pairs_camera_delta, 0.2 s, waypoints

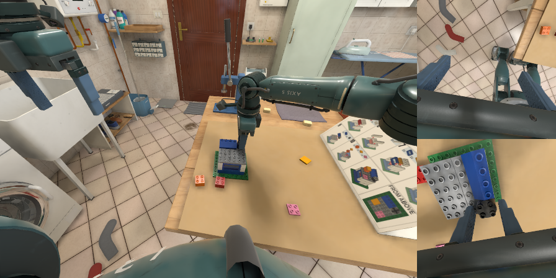R 120 9 556, 0 75 66, 11 -66 74, 38. L -274 -66 301, 0 75 66, 99 11 -12, 110. Base. Camera 486, 0 -75 -66

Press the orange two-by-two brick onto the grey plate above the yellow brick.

R: position x=-15 y=-11 z=-24 rotation rx=+0.0 ry=-0.7 rz=-0.7 grip=+9 | L: position x=+0 y=+0 z=+0 | base forward=+0 left=+0 turn_left=+0.0
